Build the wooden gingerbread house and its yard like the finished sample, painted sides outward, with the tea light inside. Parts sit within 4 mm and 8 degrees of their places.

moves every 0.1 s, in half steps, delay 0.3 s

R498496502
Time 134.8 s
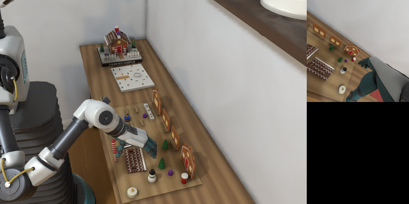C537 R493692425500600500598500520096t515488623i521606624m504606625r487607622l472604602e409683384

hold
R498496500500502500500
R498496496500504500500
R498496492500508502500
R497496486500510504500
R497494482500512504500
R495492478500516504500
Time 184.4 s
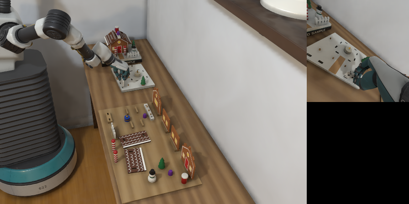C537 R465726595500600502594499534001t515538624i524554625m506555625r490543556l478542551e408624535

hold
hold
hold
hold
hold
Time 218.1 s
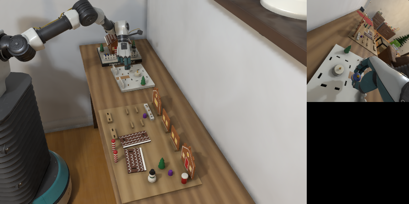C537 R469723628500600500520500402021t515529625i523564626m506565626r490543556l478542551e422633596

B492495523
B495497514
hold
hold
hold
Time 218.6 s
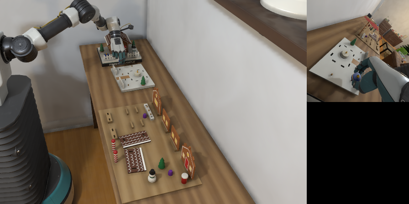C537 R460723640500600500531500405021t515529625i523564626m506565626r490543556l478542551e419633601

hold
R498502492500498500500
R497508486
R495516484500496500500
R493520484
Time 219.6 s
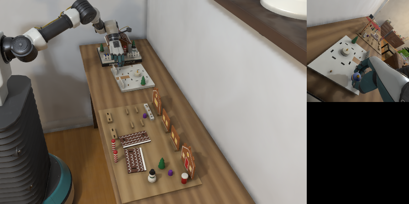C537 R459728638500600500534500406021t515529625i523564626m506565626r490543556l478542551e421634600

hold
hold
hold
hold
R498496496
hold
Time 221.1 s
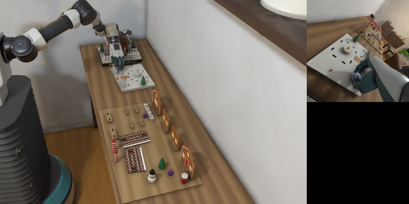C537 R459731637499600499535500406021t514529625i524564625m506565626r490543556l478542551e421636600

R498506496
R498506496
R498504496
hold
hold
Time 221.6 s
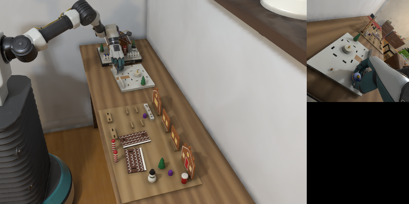C537 R459733637499600499535500406021t514528625i524564625m506564626r490543556l478542551e420636601

Rt502512497i499495499m500494498
Rt501504499i500498499m500498499
Rt500499500i500501500m500501500
Rt500497500i500503500m500503500
R498498498t500497500i500504500m500504500
hold
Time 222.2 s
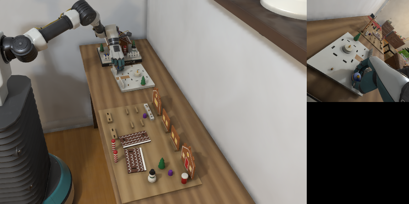C537 R459734637499600499535500406021t515528625i524564625m506564626r490543556l478542551e420637602

Rt500498500i500501500m500502500
Rt500499500i500501500r500499502l500498504
R498494496t500496500i500505501m500505500r500498506l500499503
R498488496r500499504l501498506
R498478496i500504500l501499504
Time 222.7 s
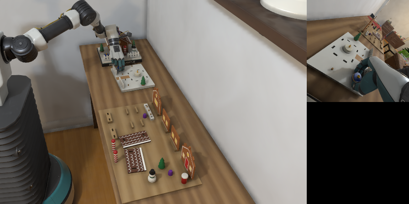C537 R459734637499600499535500406029t515524625i524568625m506569626r490543556l478542551e420637602

R498462498r500498503l501499504
R498446498500498500500r500498504
R498432498500496500500
R498422496500496500500r500500502l500500501
R498420496500494500500
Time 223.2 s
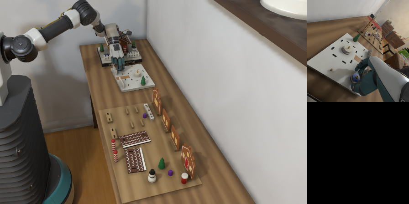C537 R459731637499600499535500406038t514520625i524573625m506574626r490541562l479539558e421635600

R498420498500494500500r500501501
R500422498500494500500r500501501
R500422498500494498500
R498430498500494498500
R498440498500494500500
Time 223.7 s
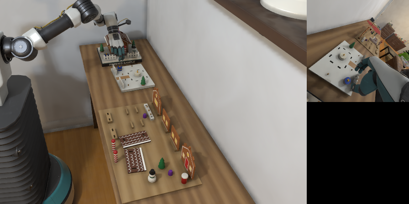C537 R459713637499600500539500408039t514520625i524573625m506574626r490540565l478539560e425629591

R498456498
R498468498500498500500
R498482498
hold
hold
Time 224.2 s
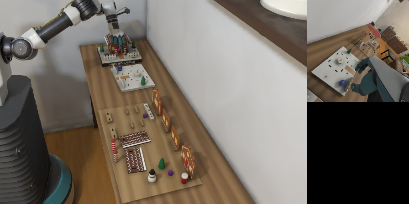C537 R459698638499600500543500410039t514520625i524573625m506574626r490540566l478539560e426624586

hold
B498499498
B494497491
B487493480
B479489469
B472486460
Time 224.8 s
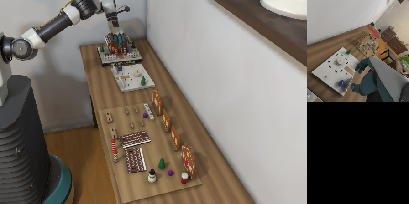C537 R459696637499600500543500410039t514520625i524573625m506574626r490540566l478539560e426623585

B466484451
B461481443
B456479437
B453478433
B451478429
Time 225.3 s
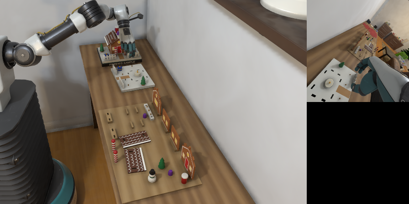C537 R479696608499600500532500405039t514520625i524573625m506574626r490540566l478539560e439624560

B450478428
B450477428
B452478431
B453479433
B457480439
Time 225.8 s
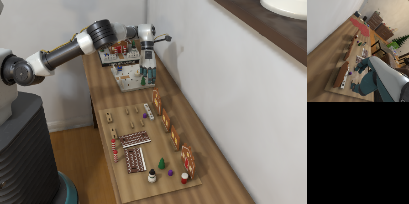C537 R507696542499600500508500400039t515520625i524573625m506574626r490540566l478539560e457623506

B462482445
B468485452
B475488462
B481490471
B488494482
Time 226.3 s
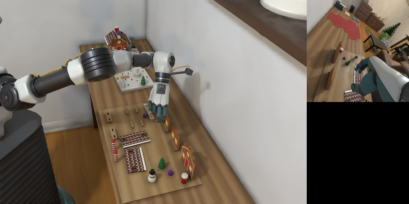C537 R518696475499600500484500401039t515520625i524573625m506574626r490540566l478539560e460623452

hold
hold
hold
hold
hold
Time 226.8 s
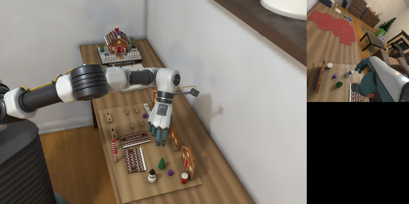C537 R518696448499600501475500403039t515520625i524573625m506574626r490540566l478539560e458623431

hold
hold
hold
R496496500
hold
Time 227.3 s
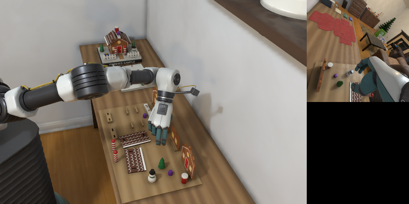C537 R518696449499600500475500403039t515520625i524573625m506574626r490540566l478539560e458623431

hold
R496504500
R498512500
R498528500500498500500
R498540500
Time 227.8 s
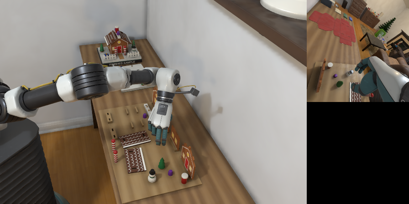C537 R518696449499600500475500403039t515520625i524573625m506574626r490540566l478539560e458624431

R498554502500498498500
R498560502500498498500
R498560502
R498554500500498500500
R498540500
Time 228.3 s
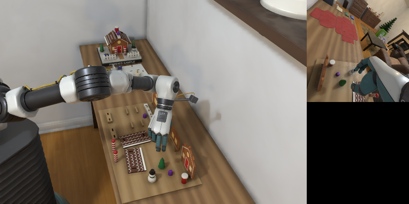C537 R518706449500600500476500403039t515520625i524573625m506574626r490540566l478539560e460626432

R496528500
R496514500
R496506500
R498500500
hold
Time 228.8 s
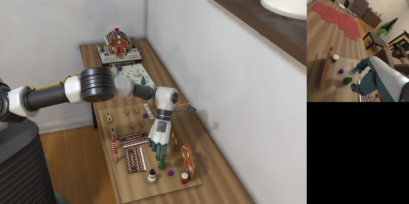C537 R518718450500600500477500403039t515520625i524573625m506574626r490540566l478539560e462630437

R496496498
hold
R496496498
R496500498
R496510500
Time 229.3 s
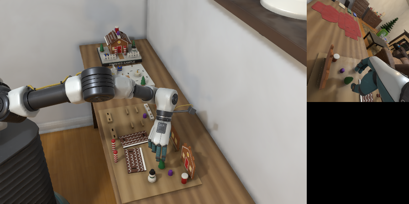C537 R518719450500600500478500403039t515520625i524573625m506574626r490540566l478539560e462631438

R496524500
R498538500
R498546498t500506500i500495500m500495500
R496548498
R496536500500498498500t500506500i500495500m500494500
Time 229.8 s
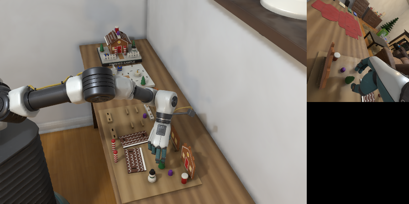C537 R518723450500600500478500403039t515520625i524573625m506574626r490540566l478539560e463631439

R496522500t501502500i500499500m500499500
R496510498t501507499i499497500m500497499r500500499l501500499
Rt500503499i500499500r501500500l501500500
Rt500507498i500496499m500496499r500500499l500500499
Rt500498500i500499500m500500501r500500501l500500501
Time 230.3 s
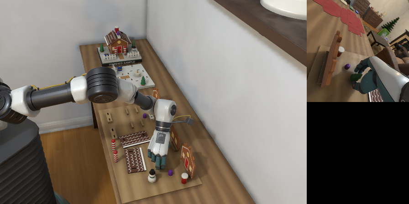C537 R518733450500600500478500402026t515527625i524568625m506568626r490540566l478539560e465635444

Rt500501501i500496501m500496501
Rt500496501i500501500
Ri500502500m500494500
Rt500501500i500500499m500499500l500500499
Rt500507498i500494499m500498498r500500499
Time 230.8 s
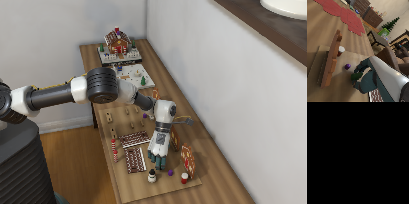C537 R518733450500600500478500402019t515530624i524564626m506564626r490540566l479539560e465636444

Rt501512497i499492498m500496497r500500497l501500497
Rt500506499i500496500m500497499
Rt500506499i499497500m500496499r500500497l501500497
Rt500508498i499496499m500495498r500500497l501500497
Rt501509498i499495499r500500497
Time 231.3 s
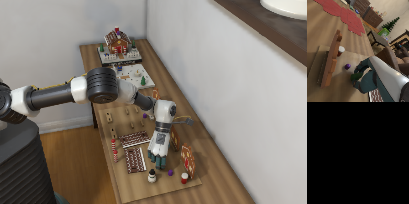C537 R518733450500600500478500402016t515531624i524562625m506561625r490540564l479539558e465636444

Rr500500497l500500498
R498494500t501510498m500495498r500500497l500500498
R498488500t501510497l500501498
R496476500i499495498m500494498r500501498l500501498
R496456504500496500500t501510497
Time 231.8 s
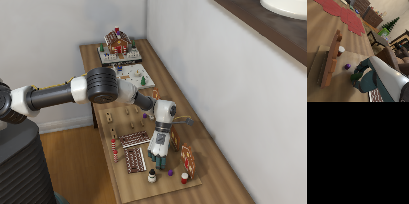C537 R518733450500600500478500402016t515531624i524562625m506561625r491540560l479539554e465636444

R498436508500490500500m500494497r499501498l500501499
R499414514500482502500t501511497r499501499
R499398518500478502500l500501499
R499386522498474502500r500502499l500501499
R499386524498472500500t501513496i499494498m500493497
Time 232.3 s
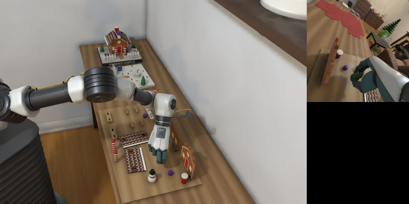C537 R519724451500600500483500402015t515531624i523562625m506561625r490541557l479540552e463633441

R501394522498474500500
R501410520498476500500
R499434514500484502500
R497456510500490500500
R498476502500494500500
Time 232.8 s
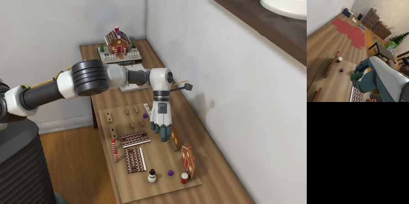C537 R519698456499600499505499400015t515531624i523562625m506561625r490543556l478542551e458622434

R498488500
hold
hold
B502500502
B507501509
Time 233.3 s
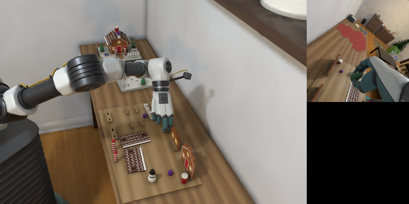C537 R520691458499600498512499401015t515531624i523562625m506561625r490543556l478542551e456618434

B514502520
B521504531
B528506540
B534507548
B539508556
B543509562
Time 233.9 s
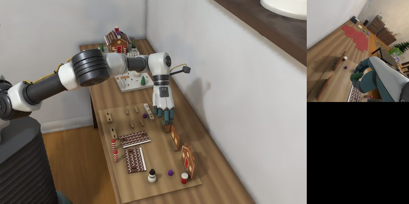C537 R521690472499600499517499402015t515531624i523562625m506561625r490543556l478542551e459618445

B546510567
B548511571
B548511571
B548511570
B547511568
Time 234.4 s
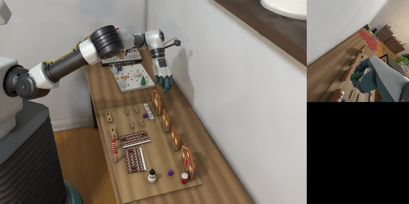C537 R520691530499600498537499407015t515531624i523562625m506561625r490543556l478542551e465618491

B545510564
B541509560
B536507553
B530506545
B524505535
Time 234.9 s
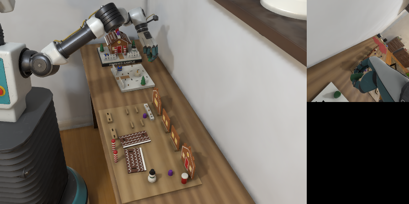C537 R502691599500600498560498420015t515531624i523562625m506561625r490543556l478542551e459618546

B517503525
B510502514
hold
hold
hold
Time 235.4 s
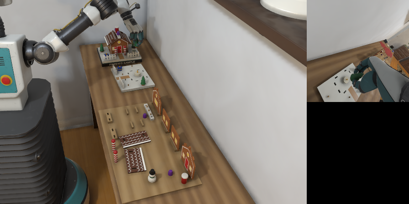C537 R483691636500600498571498430015t515531624i523562625m506561625r490543556l478542551e449618577

hold
Rt502512497i499493498
hold
hold
hold
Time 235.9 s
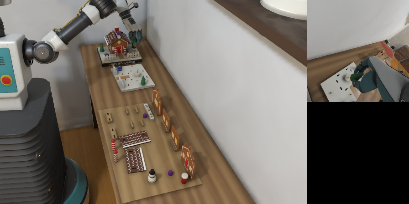C537 R482691638500600498572499430015t515531624i523562625m506561625r490543556l478542551e448618579

hold
hold
R496506500500496500500
R494518504500494500500
R489540509500488500500t502513496m499494498
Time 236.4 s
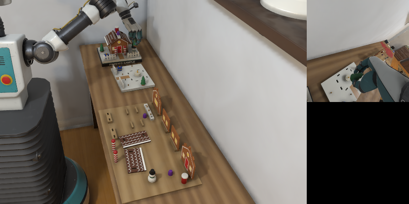C537 R482691638500600498572499430015t515531624i524561625m507561625r490543556l478542551e448618579

R487556515500482500500
R485574521498476500500
R483582523498474498500
R481586525498474498500t501511497i499494498m500495498
R481584523500474500500t501512497i499493498
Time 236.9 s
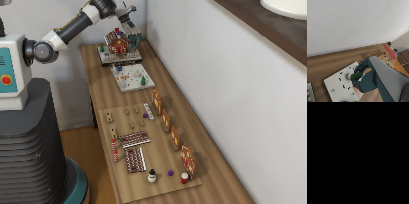C537 R481698640500600498577498436015t516532624i524562625m506561625r490543556l478542551e448620582

R485574519500478500500
R487560513500482500500
R491542510t501512496
R496528502502494500500
R498514500t501508498i499495499m500496499
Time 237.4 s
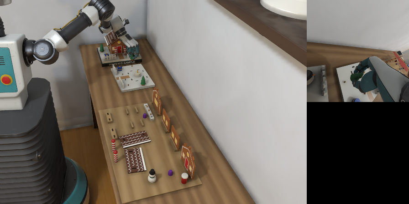C537 R477720646501600496589497454015t516532624i524562625m506561625r490543556l478542551e444626592

R498506498i499495498
hold
Rm500497498
hold
hold
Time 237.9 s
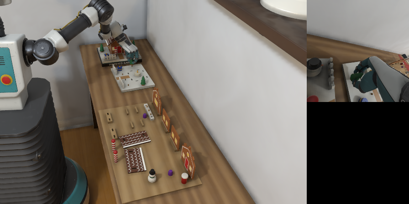C537 R476728648502600496591497459015t515531624i524562625m506561626r490543556l478542551e443629595

hold
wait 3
R500498496498502502500
R500498496496502502500
R500498498
R498498498
